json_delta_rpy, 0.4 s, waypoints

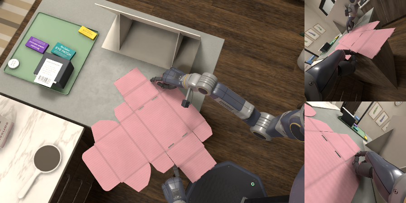R 584 -244 877, 26 0 -97, 97 0 26, 0, tips 33 78 94, 28 110 122, 6 40 64, -10 37 58, -22 37 54. L 353 108 872, 17 -18 -97, -64 73 -25, 0, tips 33 -78 94, 29 -109 122, 6 -40 64, -10 -37 59, -22 -37 55. Base. Camera 389 234 2096, 16 -30 -94, -87 -49 0

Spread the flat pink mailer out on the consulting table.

{"right": {"position": {"x": -54.3, "y": -8.9, "z": -0.5}, "rotation": {"roll": -0.1, "pitch": 1.2, "yaw": 2.3}, "index": {"index_x": 1.0, "index_y": -2.0, "index_z": 0.0}, "middle": {"middle_x": 0.2, "middle_y": 0.1, "middle_z": 0.0}, "ring": {"ring_x": -0.1, "ring_y": 0.1, "ring_z": -0.2}, "little": {"little_x": 0.1, "little_y": 0.0, "little_z": 0.0}}, "left": {"position": {"x": -3.8, "y": 33.6, "z": -0.8}, "rotation": {"roll": 0.4, "pitch": 0.3, "yaw": 0.4}, "thumb": {"thumb_x": -0.1, "thumb_y": 0.4, "thumb_z": 0.7}, "index": {"index_x": -0.1, "index_y": -1.2, "index_z": -0.2}, "middle": {"middle_x": 0.0, "middle_y": 0.0, "middle_z": -0.1}, "ring": {"ring_x": -0.2, "ring_y": -0.3, "ring_z": -0.1}, "little": {"little_x": -0.1, "little_y": -0.4, "little_z": -0.6}}, "base": {"forward": 0.1, "left": 0.6, "turn_left": -0.1}}
